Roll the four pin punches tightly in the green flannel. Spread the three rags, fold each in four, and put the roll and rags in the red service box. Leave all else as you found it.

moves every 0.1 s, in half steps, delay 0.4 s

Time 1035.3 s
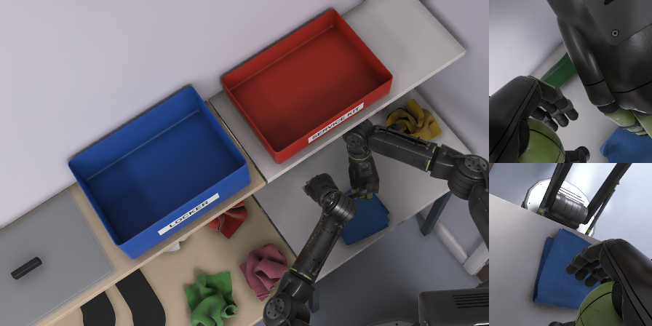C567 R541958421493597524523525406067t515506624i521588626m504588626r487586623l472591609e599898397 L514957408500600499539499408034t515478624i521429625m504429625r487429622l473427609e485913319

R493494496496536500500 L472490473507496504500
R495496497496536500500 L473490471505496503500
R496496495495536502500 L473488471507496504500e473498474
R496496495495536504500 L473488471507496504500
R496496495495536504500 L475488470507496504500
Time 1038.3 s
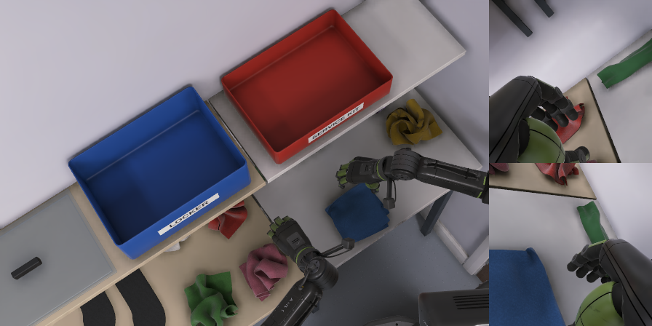C567 R536960414500600500404500529073t515503624i521591626m504590625r487591622l472592608e632915387 L489945379482594528551533420034t515478624i521429625m504429625r487429622l473427609e463917285

R510502483500536500500 L501494494503500502500
R510504483500538500500 L501494494
R510504483500538500500 L499496493502500501500
R511502481500536500500 L499496493
R511502481501536498500 L501496494502500501500
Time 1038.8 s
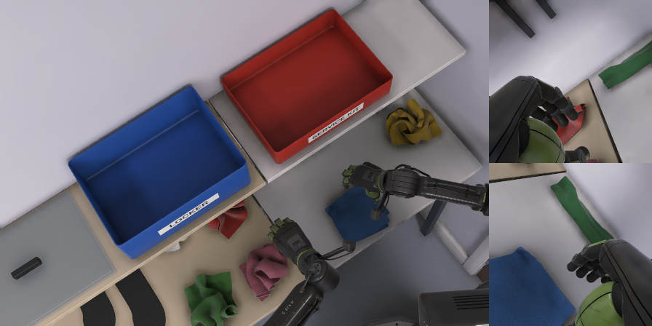C567 R538961411500600500420500561073t515503624i521591626m504590625r487591622l472592608e632920382 L489945378482594529551534421034t515478624i521429625m504429625r487429622l473427609e462917284

R510504483501536498500e483518486 L503494495
R509504484500530500500 L503496495502500501500
R506500490500520500500
R504500493500510500500
hold
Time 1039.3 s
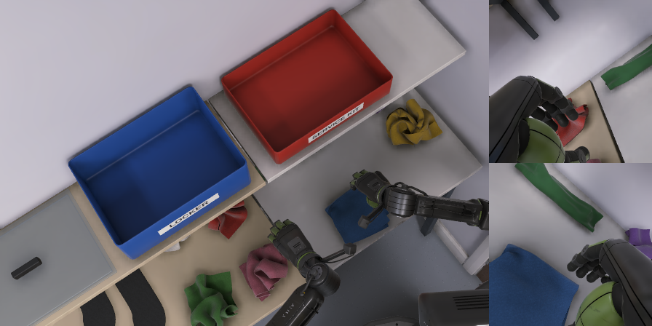C567 R541962407500600500444500583073t515503624i521591626m504590625r487591622l472592608e630927377 L489944377481593530550536422034t515478624i521429625m504429625r487429622l473427609e462917283

hold
hold
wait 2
R502498501
hold
hold
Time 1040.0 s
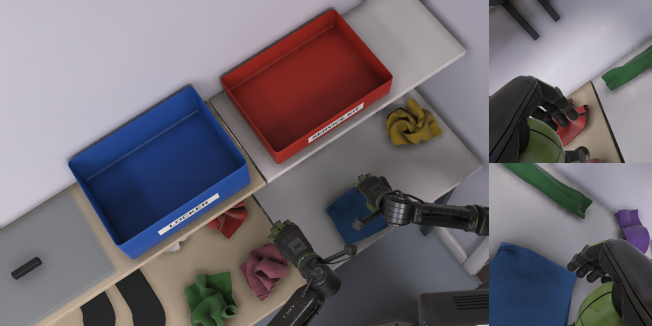C567 R542963405500600500458500591073t515503624i521591626m504590625r487591622l472592608e628929374 L489944377480593531550537422034t515478624i521429625m504429625r487429622l473427609e462917283

hold
Re494508490
Re485526469
Re478538453
Re475540447 L501498498
Re470536447
Re469530448
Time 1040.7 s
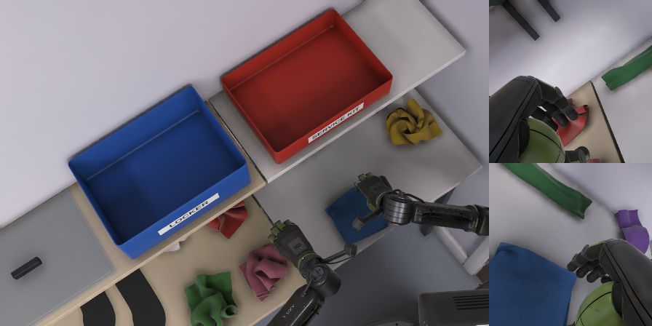C567 R542963405500600500458500591073t515503624i521591626m504590625r487591622l472592608e628930374 L489944377480593531550537422034t515478624i521429625m504429625r487429622l473427609e462917283

R501500498
hold
hold
hold
R501498498
